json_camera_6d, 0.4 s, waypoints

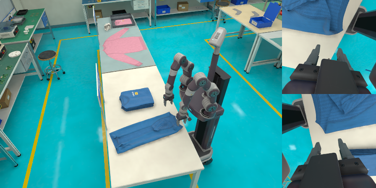R 272 97 1981, 5 75 66, -93 27 -24, 60. L 363 261 1790, 4 75 66, 93 -27 25, 58. Base. Camera 1536, -4 -75 -66
{"right": {"position": [0.272, 0.097, 1.981], "rotation": [0.361, 0.604, -0.710, -0.931, 0.273, -0.241], "gripper": 0.060}, "left": {"position": [0.363, 0.261, 1.790], "rotation": [-0.361, -0.605, 0.710, 0.932, -0.267, 0.247], "gripper": 0.058}, "base": [0.000, 0.000, 0.000]}

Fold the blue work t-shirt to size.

{"right": {"position": [0.296, 0.170, 2.035], "rotation": [0.361, 0.605, -0.710, -0.931, 0.272, -0.241], "gripper": 0.060}, "left": {"position": [0.340, 0.301, 1.886], "rotation": [-0.362, -0.604, 0.710, 0.931, -0.267, 0.247], "gripper": 0.058}, "base": [0.000, 0.000, 0.000]}
